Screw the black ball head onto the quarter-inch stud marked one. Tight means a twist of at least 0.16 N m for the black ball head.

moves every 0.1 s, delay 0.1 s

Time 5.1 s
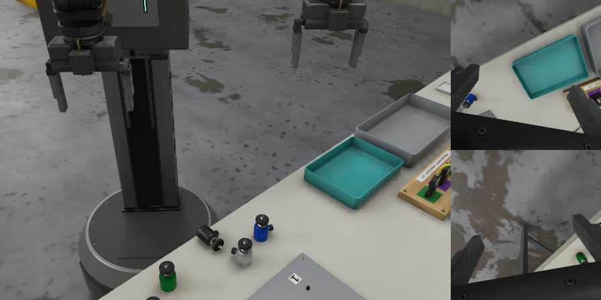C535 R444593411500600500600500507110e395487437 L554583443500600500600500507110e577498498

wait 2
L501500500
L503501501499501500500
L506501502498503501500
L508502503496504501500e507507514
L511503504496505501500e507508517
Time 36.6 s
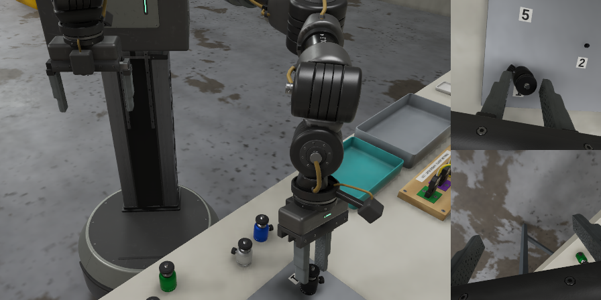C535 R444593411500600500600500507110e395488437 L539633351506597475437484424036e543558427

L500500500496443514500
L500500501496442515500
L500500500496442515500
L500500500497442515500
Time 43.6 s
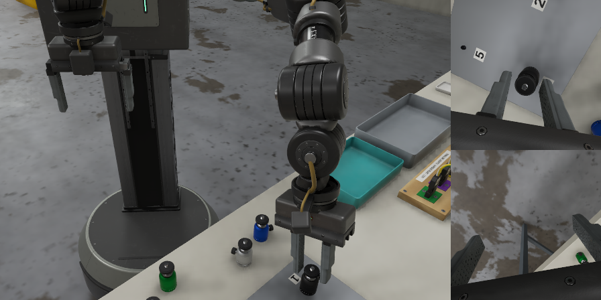C535 R444593411500600500600500507110e395487437 L539633351506597475406514532036e542551427

L500499501496446514500
L500500500497446514500
L500500500497445514500
L499500500497445514500
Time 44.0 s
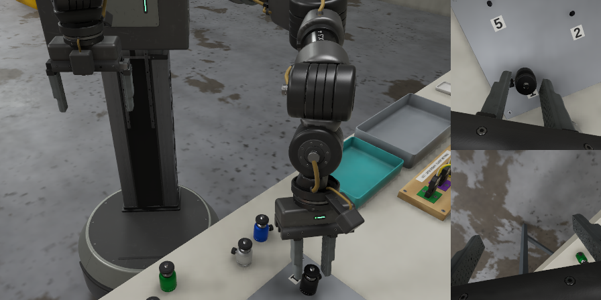C535 R444593411500600500600500507110e395487437 L539633351506597475409495459036e543555427

L500499500496446514500
L500500500496446514500
L500500501497446514500
L499500500497446514500
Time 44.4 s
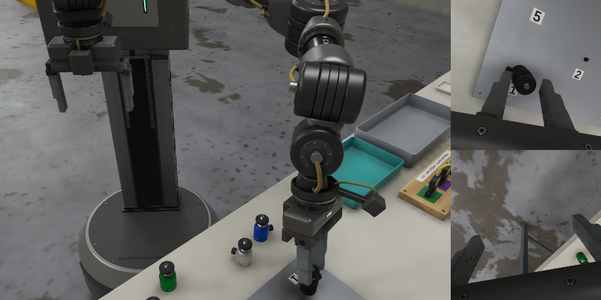C535 R444593411500600500600500507110e395487437 L539633351506597475463478409036e543559428

L500499500497445514500
L500500500497449513500
L500500501498467508500
L499500500499486503500
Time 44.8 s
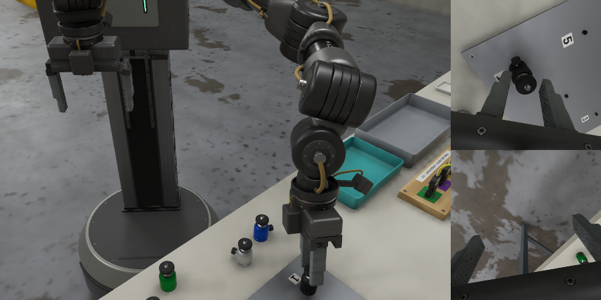C535 R444593411500600500600500507110e395487437 L539633351506597475530474408036e542562427

hold
L499500500500500500482
hold
hold
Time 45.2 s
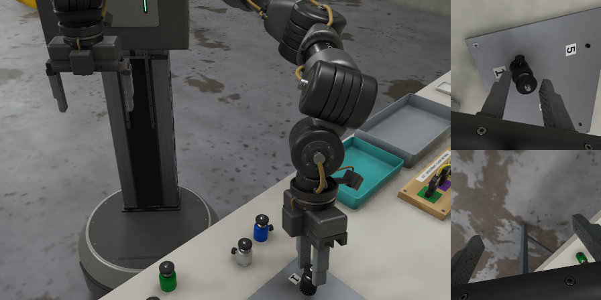C535 R444593411500600500600500507110e395487437 L539633351507597475532474409033e542562427

hold
L500500501
hold
L500500501500501500492
hold
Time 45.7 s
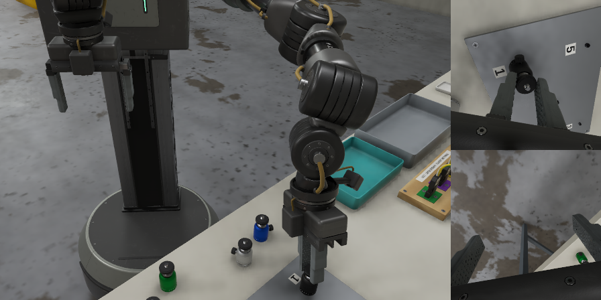C535 R444593411500600500600500507110e395487437 L539633351507597475532474409024e542562427

hold
L500500501502520495500
L500500501503540490500
L500500501504552487500
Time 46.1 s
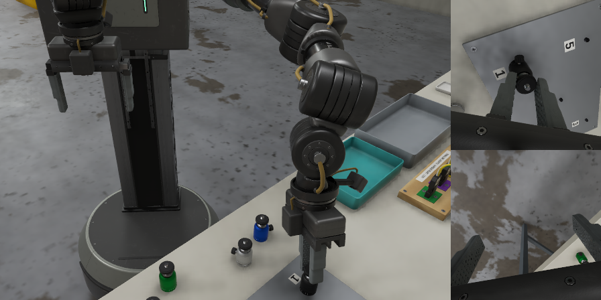C535 R444593411500600500600500507110e395487437 L539633351506596474506474404024e543561428

L500500501504552486500
L500500501504552486500
L500499500504552486500e498487498
L500499500504552486500
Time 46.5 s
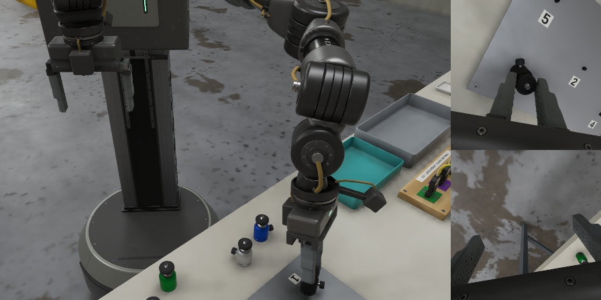C535 R444593411500600500600500507110e395487437 L539634351505596474437483424024e544558428

L500499500504552485500
L500499500503552485500
L500498500503552485500
L500498500503553485500
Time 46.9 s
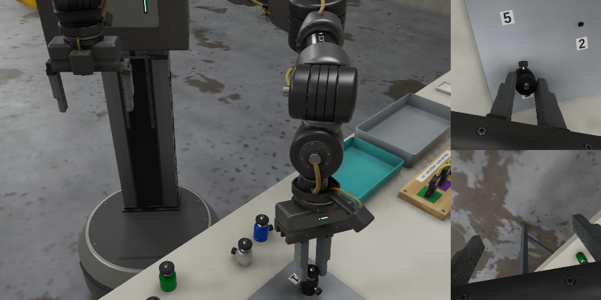C535 R444593411500600500600500507110e395487437 L539634351505597475401501485024e543554427

L499499500503553485500
L499499500503553485500
L499499500503553485500
L499500500503554485500
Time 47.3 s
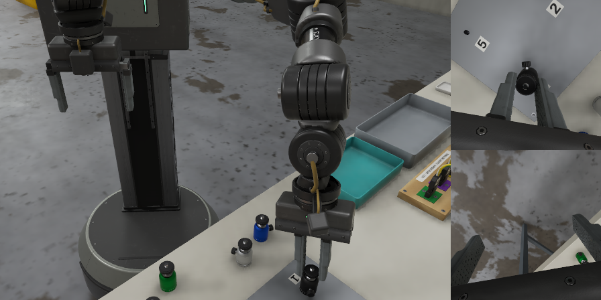C535 R444593411500600500600500507110e395487437 L539633351506597475418519554024e543550427

L500500501504553486500
L501500502504553486500
L501500502503550487500
L502500502502534491500
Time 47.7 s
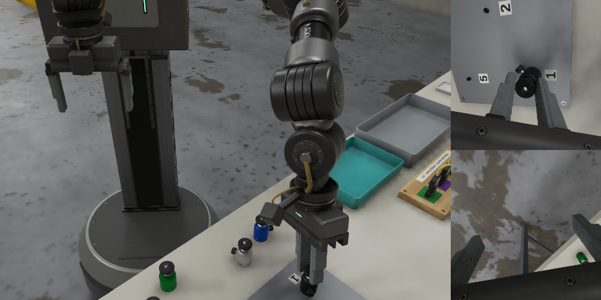C535 R444593411500600500600500507110e395487437 L538633351506597475476526594024e541546426

L502500501
hold
hold
L503500501500501499512
hold
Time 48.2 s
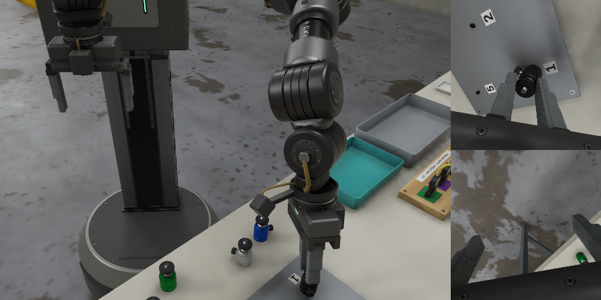C535 R444593411500600500600500507110e395487437 L538633351505597475489526596026e542545426

hold
hold
L499494502500500500540
L498483504500500500540
